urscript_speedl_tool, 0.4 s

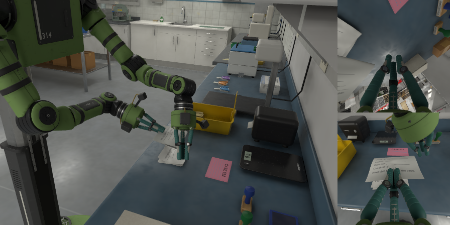R -9 447 822, 91 34 -25, -6 -48 -88, 4. L 65 467 689, 1 84 -55, 87 -27 -41, 14. Camera 552, 2 41 91, 100 -4 0

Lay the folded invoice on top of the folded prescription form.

speedl(in_tool([0.001, -0.013, 0.019, 0.03, -0.07, 0.00]), a=5) # right
rq_move(243) # right
speedl(in_tool([0.000, 0.000, 0.000, 0.00, 0.00, 0.00]), a=5) # left
rq_move(221) # left
